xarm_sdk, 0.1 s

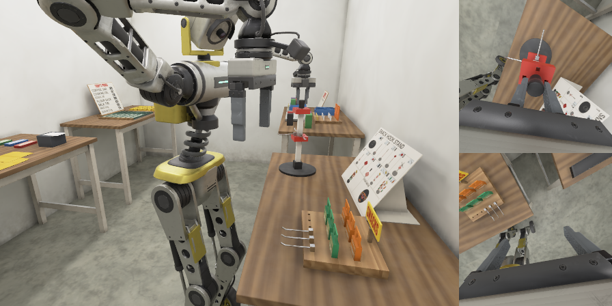R 348 -319 1165, 0 0 -100, 0 -100 0, 110. L 221 622 1093, 0 0 -100, 88 47 0, 30. Base. Camera 541 -782 1277, -44 84 -31, 89 46 -1
right.set_servo_cartesian([348.1, -319.3, 1165.4, 180.0, 0.0, 0.0])
right.set_gripper_position(850)
left.set_servo_cartesian([220.8, 622.2, 1093.3, -179.9, 0.2, 118.0])
left.set_gripper_position(235)
base.move(0.0, 0.0, 0.0)

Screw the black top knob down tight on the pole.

right.set_servo_cartesian([348.0, -319.2, 1165.5, 180.0, 0.0, 0.0])
left.set_servo_cartesian([220.9, 622.1, 1092.3, -179.9, 0.1, 91.3])
left.set_gripper_position(189)
base.move(-0.1, 0.0, 0.0)
